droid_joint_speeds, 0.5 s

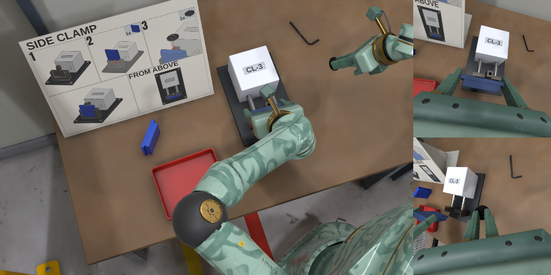R joints 117 72 -122 130 -128 54 -125, 465 -257 176, 50 29 -82, 3 -95 -31, 12. L joints 111 11 -116 108 -145 65 73, 501 -44 162, 56 -27 -79, -43 -90 0, 79. Torso joints 330. Base. Camera 271 345 1273, 23 -20 -95, -67 -74 0

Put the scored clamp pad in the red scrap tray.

[0.02, 0.01, 0.00, 0.01, 0.01, 0.01, -0.01, 1.00, 0.08, 0.83, -0.27, 0.34, -0.02, -0.52, -0.36, 0.37, -0.005, 0.000, 0.000, 0.000]
